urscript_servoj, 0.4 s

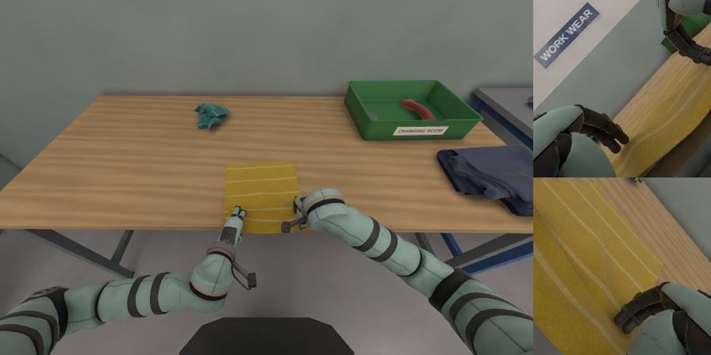R joints 35 31 -42 121 56 -117 94, 431 -95 15, -9 -1 -100, 99 9 -9, 41, tips 13 13 105, 18 66 105, 3 66 105. L joints 30 39 -69 128 -7 -94 108, 410 73 16, 54 -8 -84, -83 11 -54, 48, tips 12 -9 104, 18 -70 105, 4 -70 105. Torso joints 225. Base. Head 0 42. Camera 152 0 543, 63 0 -77, 0 -100 0
servoj([0.6162, 0.5379, -0.7376, 2.1154, 0.9748, -2.0445, 1.6394]) # right
rq_move(127) # right
set_thumb([0.013, 0.013, 0.105]) # right
set_index([0.018, 0.066, 0.105]) # right
set_middle([0.003, 0.066, 0.105]) # right
servoj([0.5221, 0.6725, -1.1987, 2.2278, -0.1276, -1.6365, 1.8769]) # left
rq_move(102) # left
set_thumb([0.012, -0.009, 0.104]) # left
set_index([0.018, -0.070, 0.105]) # left
set_middle([0.004, -0.070, 0.105]) # left
set_torso([0.225])
set_base([0.000, 0.000, 0.0000])
set_head([0.0007, 0.7346])

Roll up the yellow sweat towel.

servoj([0.6159, 0.5379, -0.7378, 2.1144, 0.9750, -2.0430, 1.6386]) # right
rq_move(126) # right
set_thumb([0.013, 0.012, 0.105]) # right
servoj([0.5428, 0.6731, -1.1760, 2.2154, -0.0999, -1.6201, 1.8625]) # left
set_thumb([0.013, -0.009, 0.104]) # left
set_base([0.000, 0.000, 0.0002])
set_head([-0.0004, 0.7344])
